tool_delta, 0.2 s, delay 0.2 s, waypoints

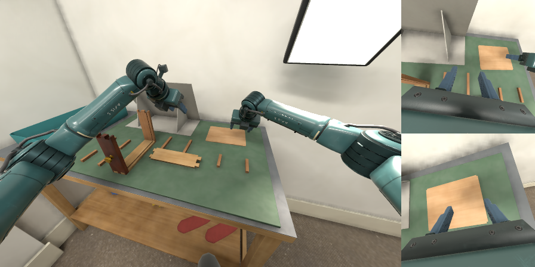R 193 327 565, 6 82 57, 97 8 -22, 72. L -91 206 510, 30 71 64, 91 0 -42, 50. Base. Camera 408, 0 53 85, 100 0 0

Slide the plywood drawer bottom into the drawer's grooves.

R482503524 L515530593500501500450 B500500500
